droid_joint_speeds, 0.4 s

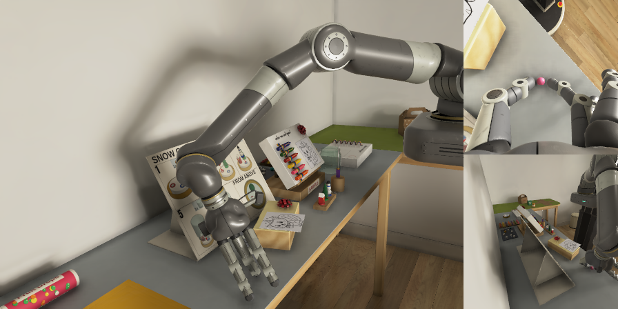R joints -46 71 5 61 -23 85 -109, 425 461 26, -34 -23 -91, -67 74 6, 23, tips 0 -24 176, 30 116 164, 0 23 179, -30 114 166. Torso joints 835. Camera 4 1113 518, 56 -79 -27, -82 -56 -6

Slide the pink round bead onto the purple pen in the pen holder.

[0.00, -0.07, 0.00, 0.07, 0.00, -0.03, 0.03, 0.84, 0.000, 0.000, 0.000, 0.000, 0.004, -0.004, 0.000, 0.000, 0.000, 0.000, 0.004, -0.003, 0.000]
